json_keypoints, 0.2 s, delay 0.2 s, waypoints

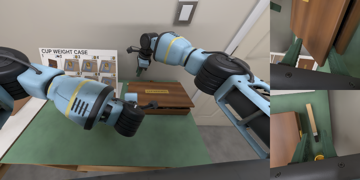R 688 -68 109, 12 23 -97, 99 -3 11, 24. L 475 -16 100, 77 -7 -64, -64 6 -77, 51. Base. Camera 188 -7 484, 68 -6 -73, -8 -100 0
{"right": {"points": [673.7, -95.4, 224.9, 665.8, -67.2, 106.5, 709.9, -68.4, 111.5]}, "left": {"points": [383.1, -7.4, 176.6, 452.5, -14.2, 72.7, 497.6, -18.1, 127.2]}, "base": [0.0, 0.0, 0.000]}

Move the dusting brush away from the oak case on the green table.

{"right": {"points": [674.7, -93.3, 180.1, 668.3, -65.1, 61.8, 709.3, -66.3, 66.5]}, "left": {"points": [383.7, -7.7, 177.1, 453.3, -14.6, 73.4, 498.0, -18.4, 127.6]}, "base": [-0.1, 0.1, 0.000]}
